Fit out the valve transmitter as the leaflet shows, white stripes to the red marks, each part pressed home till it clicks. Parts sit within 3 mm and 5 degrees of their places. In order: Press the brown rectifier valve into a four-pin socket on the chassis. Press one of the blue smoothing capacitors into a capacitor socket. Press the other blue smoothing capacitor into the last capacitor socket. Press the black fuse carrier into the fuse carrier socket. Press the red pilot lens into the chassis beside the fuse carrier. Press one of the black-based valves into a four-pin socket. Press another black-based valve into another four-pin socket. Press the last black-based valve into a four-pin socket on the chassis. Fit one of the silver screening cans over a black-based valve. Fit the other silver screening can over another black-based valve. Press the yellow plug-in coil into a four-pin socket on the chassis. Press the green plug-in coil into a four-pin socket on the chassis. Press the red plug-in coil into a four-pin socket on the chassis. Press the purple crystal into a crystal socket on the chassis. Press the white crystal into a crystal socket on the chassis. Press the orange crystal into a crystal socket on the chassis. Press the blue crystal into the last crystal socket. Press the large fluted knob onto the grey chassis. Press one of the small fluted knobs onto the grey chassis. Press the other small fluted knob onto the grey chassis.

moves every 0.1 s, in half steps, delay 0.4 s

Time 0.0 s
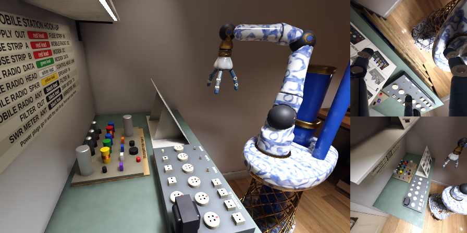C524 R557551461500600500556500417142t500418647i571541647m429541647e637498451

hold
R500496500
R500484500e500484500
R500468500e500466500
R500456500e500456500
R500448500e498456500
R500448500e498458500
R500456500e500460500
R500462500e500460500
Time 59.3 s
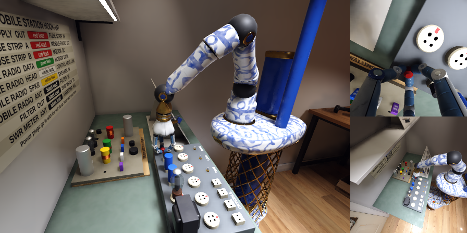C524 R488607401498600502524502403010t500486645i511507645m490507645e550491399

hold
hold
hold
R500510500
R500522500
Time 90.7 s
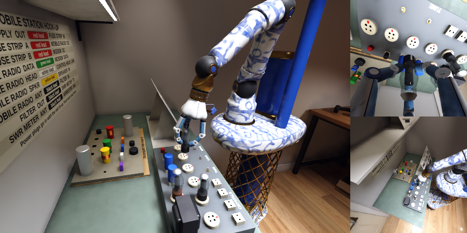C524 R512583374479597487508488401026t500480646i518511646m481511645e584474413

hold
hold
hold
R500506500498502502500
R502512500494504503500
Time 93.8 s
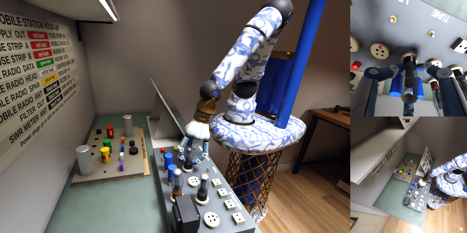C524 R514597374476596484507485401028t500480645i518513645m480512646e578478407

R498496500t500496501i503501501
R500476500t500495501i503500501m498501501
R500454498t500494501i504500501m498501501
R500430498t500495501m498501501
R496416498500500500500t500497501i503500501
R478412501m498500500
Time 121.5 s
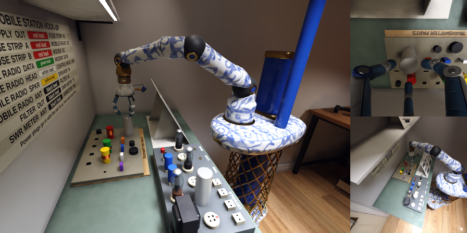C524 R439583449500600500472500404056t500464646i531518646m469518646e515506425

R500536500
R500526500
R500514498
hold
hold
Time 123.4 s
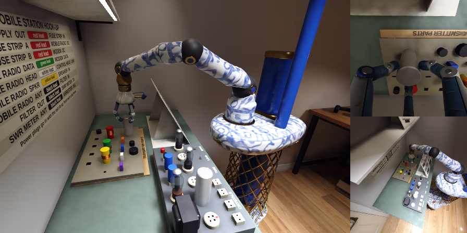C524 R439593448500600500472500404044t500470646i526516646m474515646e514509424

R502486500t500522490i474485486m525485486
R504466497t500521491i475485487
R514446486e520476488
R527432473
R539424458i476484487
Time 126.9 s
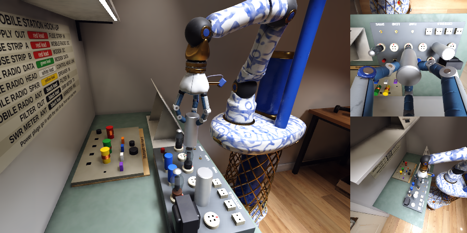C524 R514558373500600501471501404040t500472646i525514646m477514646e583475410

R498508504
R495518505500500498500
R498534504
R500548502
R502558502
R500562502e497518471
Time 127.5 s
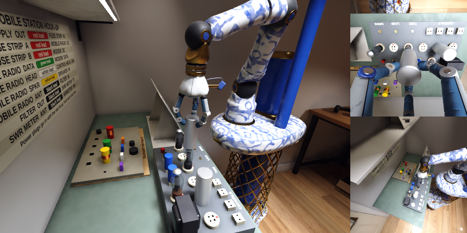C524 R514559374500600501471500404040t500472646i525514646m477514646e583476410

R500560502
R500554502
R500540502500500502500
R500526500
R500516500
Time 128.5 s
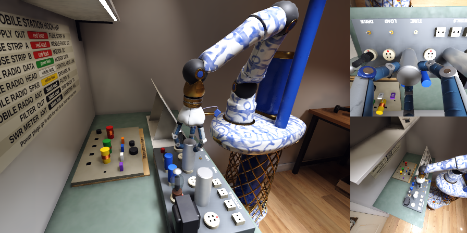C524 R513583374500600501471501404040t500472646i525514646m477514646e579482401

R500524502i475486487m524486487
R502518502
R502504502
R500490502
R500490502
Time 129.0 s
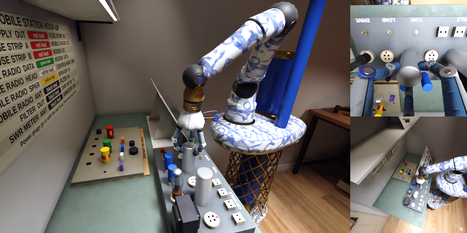C524 R514587374500600500471500404039t500472645i525515645m478514645e578483399

hold
hold
Rt500510497i486492495m513492495
Rt500499500i499500500m501500500
Ri501500500m499500500
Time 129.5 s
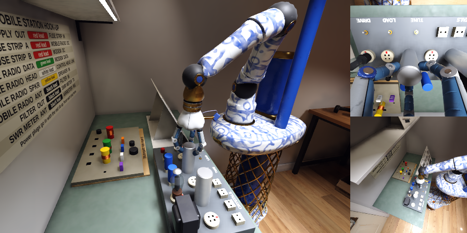C524 R514586374500600500472501404040t500472646i525515645m477514645e579483400

Rt500498500i501500500m499500500
Ri501500499m499500499
Rt500497499i501500499m498501499
Rt500497499i502501499m497501499
Rt500498500
Rm499501500
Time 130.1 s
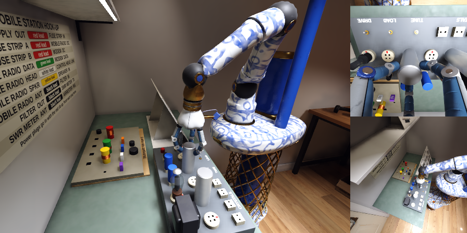C524 R514585374500600501472501404045t500470646i528517646m475516646e579482400

Rt500499501i500500501m498501501
Rt500498501i501500501m498501501
Rm497501501
Rt500498501
hold
Rt500499500
R500488500t500504499i497497500m503497500e506502499
R498468500
R484454502t500501500i500499500m500499500
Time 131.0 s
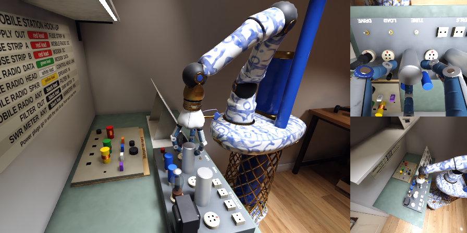C524 R514585374500600501472501404054t500465647i530518646m470518646e579482400

R457450509500500502500t500506499i493496498m507496498
R432464516500500504500t500513496i483491494m516491494
R411486520499500506500t500521492i475486488m525486488
R401506522499500508500t500497501i503502502m496502502e442526477
R398516524499500508500m488507505e438532477
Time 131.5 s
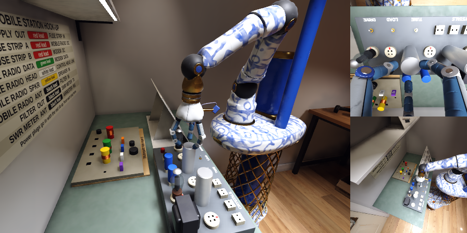C524 R511578375500600500471500404049t500468646i529516646m472516646e580481402

R403522523497500510500e434534480
R403526523497500510500e433536486
R403528523497498510500t500498501e430538492
R401528522497498510500
R401528522497500510500
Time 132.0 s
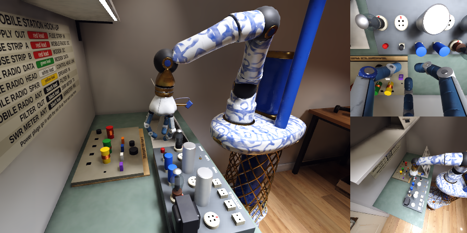C524 R486577380494600500471498404036t500473645i522513645m478512645e566486398

R401528522497500510500
R401528522497500510500
R403528523497500510500
R407530521497500508500e432558516
R415532518497500508500
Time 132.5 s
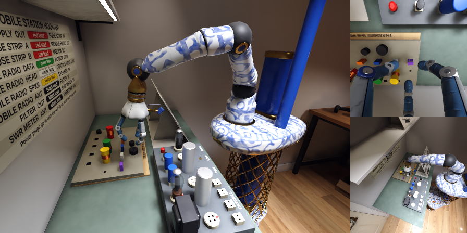C524 R459584386488599498472494404044t500469647i526515647m474515646e546497396

R432532514497498508500
R455532509
R475524505498500504500
R490512501
hold
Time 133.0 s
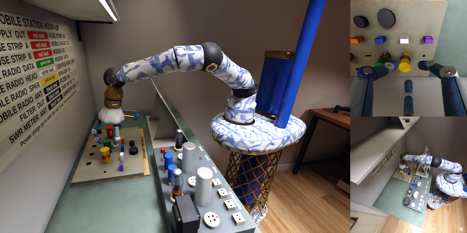C524 R433593391482598496473491404044t500469647i526515647m473515646e524514402

R500500498500500502500
hold
R500498500
hold
hold
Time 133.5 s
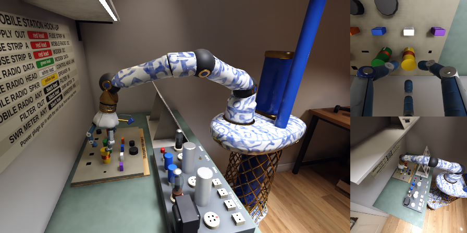C524 R430596392480598495473489404044t500469647i526515647m473515646e521517403

hold
R500498502
hold
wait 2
R502518500
R502536502
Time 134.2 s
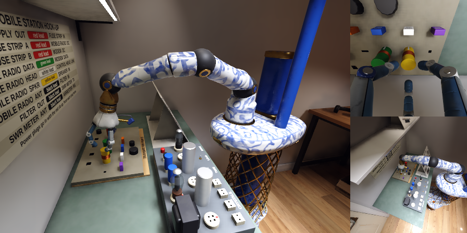C524 R430596392480598495474489404044t500469647i526515647m473515646e521517403

R502540502
R500530502
R500520500
R500512500
hold
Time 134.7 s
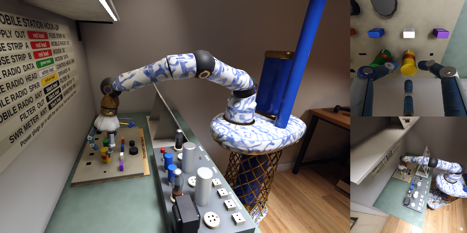C524 R430601392480598495473489404044t500469647i526515647m473515646e521518403

hold
R500500500
hold
hold
hold
Rt500505500i496497500m504498500
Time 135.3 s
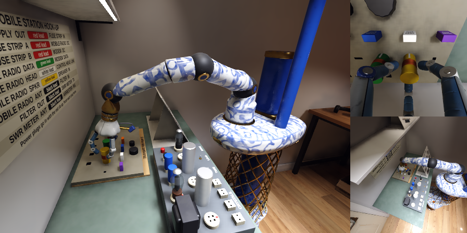C524 R430605392480598495474489404044t500469647i526515647m473515646e520520403

hold
Rt500506500i496497500
Rt500505500i495498500m504498500
Rt500505500i495498500m504498500
Rt500506500i495498500
Rt500504498i495497497m504498498
Rt500512494i485491492m515492493
Rt500519490i476485485m524486486
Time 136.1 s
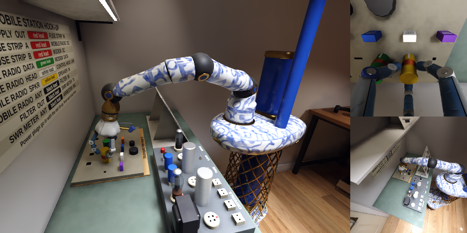C524 R430605392480598495474489404034t500476647i522512647m477513646e520521403

Rt500521489i474484483m526485484
R502488500m525485485
R502466500t500518491i477486486m521488488
R508444497t500514494i481489490m517490492e515476496
R519428490
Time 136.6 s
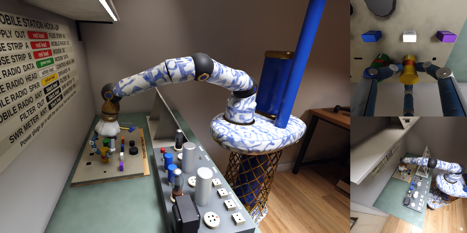C524 R430605392480598495474489404028t500479646i519511646m480512646e520521403

R538422482t500515493i480488489m518489491
R559426475500500498500t500517492i477486487m521488489
R576436469t500519491i475485485m523487487
R587448466t500520490i474484484m524486486
R591456463502500496500e581450479
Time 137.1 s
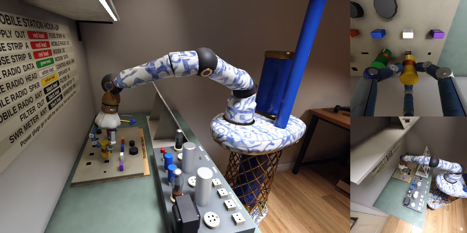C524 R432594391479598495474489404029t500479646i519511646m480512646e524515402

R593464461e581458481
R595470461e582458488
R598474459
R598476459500500496500
R598478459
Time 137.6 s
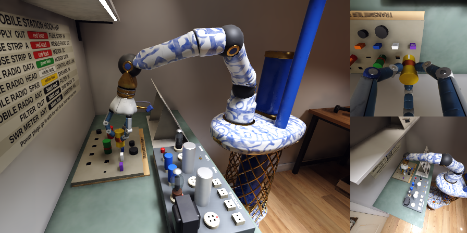C524 R452578383480598494474489404028t500479646i519511646m480511646e543498398

R598480459
R599480459502500496500e576478507
R600482458e573484509
R600486458e569484512
R598494459e565488514
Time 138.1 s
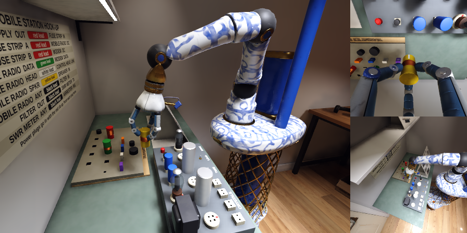C524 R481571372481598495474490404028t500479646i519511646m480511646e569485398

R598506459500500496500e559494511
R581528465e544502501
R553554480e526512487
R525564491t500518491i477486486m522488488
R508554497t500519491i476485485m523488487
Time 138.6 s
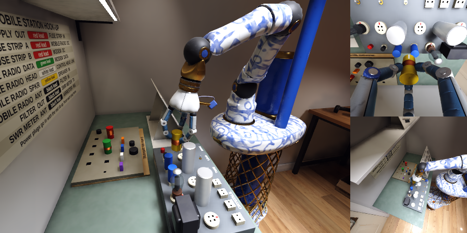C524 R508568361483598496473491404028t500479646i519511646m480511646e588481402

R502534500t500520490i474484484m524487486
hold
Rt500518491i477486486m521488488
R500500500t500514494i481489490m517491492
R500500500
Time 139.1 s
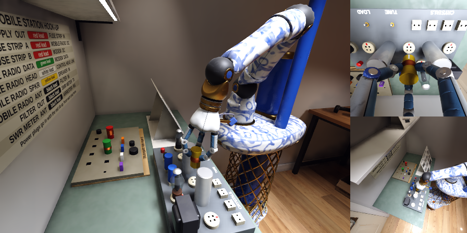C524 R518581357484599496473492404028t500479646i519511646m480512646e590485398

hold
R500502500
R500520500500502500500
R502538500500504500500
R502544500
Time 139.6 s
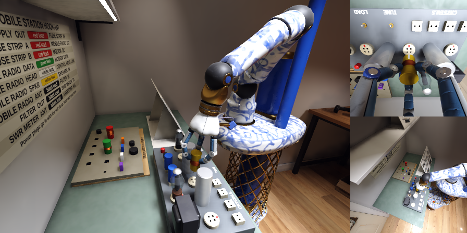C524 R518582357484599496473492404028t500479646i520511646m480512646e590485398

R502538502t500516492i479487488m519489490
R500522502t500519491i476486486m522487488
R500506500500500500500i475485485m523487487
Rt500517492i478487487m520489489
Rt500514494i481489490m517491492
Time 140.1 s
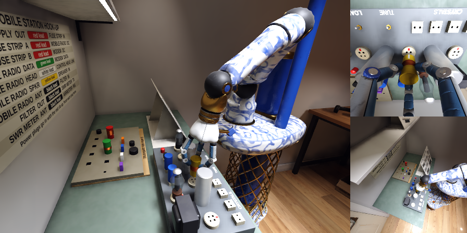C524 R518589357484599496472492404028t500478646i520511646m480512646e589487395

hold
R500502500
R500502500500498502500
R500502500
R500502500
hold
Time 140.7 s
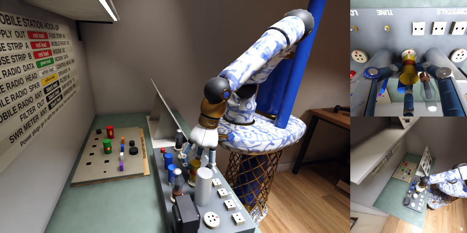C524 R518592357484599496472492404028t500478646i520511646m480512646e589488394

R500502500
R500508500e503510490
R500516500e501512488
R500520500
R500520502
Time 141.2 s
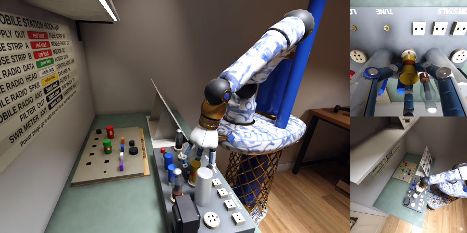C524 R518592357483599496473492404028t500478646i520511646m480512646e589488393

R500524502t500515493i480488489m518489491
R500530500t500517492i478487488m521488489
R500530500t500519491i476485486m523486487
R500522500t500519491i475484486m524486486
R500506500
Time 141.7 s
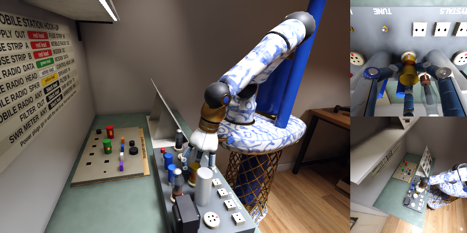C524 R518595357483598496473491404028t500479646i519512646m480512645e589490392

R498490498
R498488500
hold
R500492500t500521490i474485484
hold
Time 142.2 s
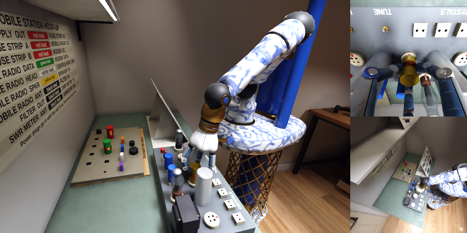C524 R518595357484599496473492404028t500479646i519512646m480511645e588490392

Rt500516493i479489489m518490490
Rt500505498i493496497m507496497
Rt500499500i501500500m499500500
Rt500499500i501501500m499501500
Rt500499499i501501499m499501499
Rt500499499i501501499m498501499
Rt500497500i503502500m497502500
Rt500496500m497502500
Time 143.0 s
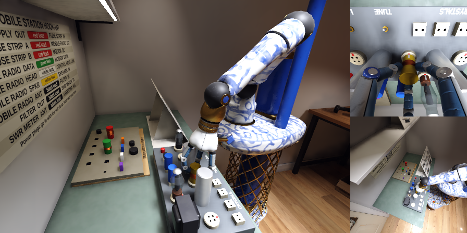C524 R518595357484599496473492404030t500477647i521512647m480511646e588489392

Rm498501500
Rm499501500
Rt500499500i501501500m499501501
Rt500499500
hold
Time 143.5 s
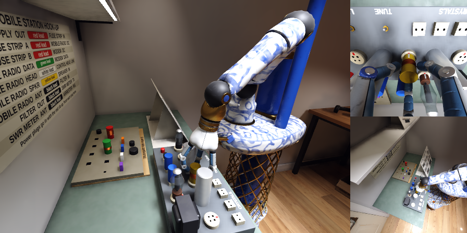C524 R518594357483599496473492404039t500473646i524514646m476514646e589489393

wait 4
R500502500
hold
hold
hold
R500476500t500499500i501500500m499501500
R498450500
R494430503e509478523
R483422508e503478527
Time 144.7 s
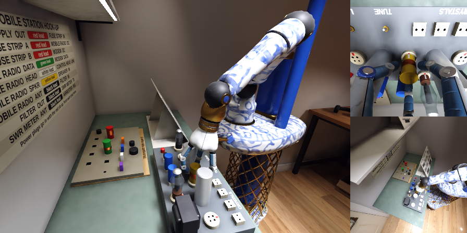C524 R518594357483599496473492404042t500471646i525515646m475515647e589489392

R455436527498500498500e479480524
R424456545
R407478553498500498500
R403494555496500500500
R403506557496500500500e428508497
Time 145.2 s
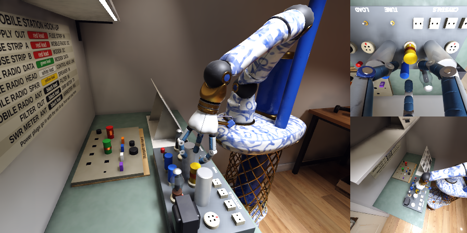C524 R516579358483599496473491404044t500470646i526515647m474516647e590484398

R402510559496500500500e426514495
R403512557e424518497
R403512557496500502500e421520503
R405512557496500500500e419524506
R405512557496500500500e416530510
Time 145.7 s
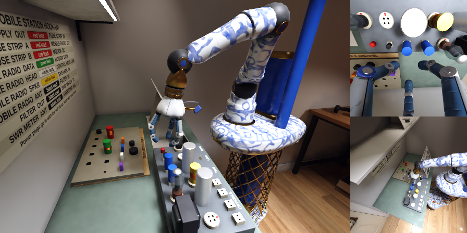C524 R490575372486599492473489404044t500470646i526515647m474516647e573483400

R403512555496500502500e415534516
R403512555496498502500e417538520
R405514555494498499500e414542526
R405518555e414548532
R405524553496500502500e415554538
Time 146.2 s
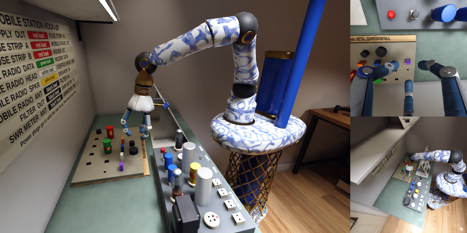C524 R461579389487598489473486405044t500470646i526515647m474516647e546492402

R409532552496500502500e418562543
R420542545494500501500e426564544
R435550535e441562537
R461550522
R483544510
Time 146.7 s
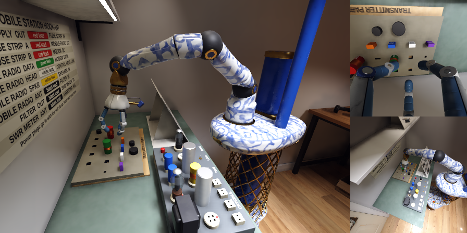C524 R438584402488598486474483405044t500470646i526515647m474516647e527503408

R494524501
hold
hold
hold
R500500500
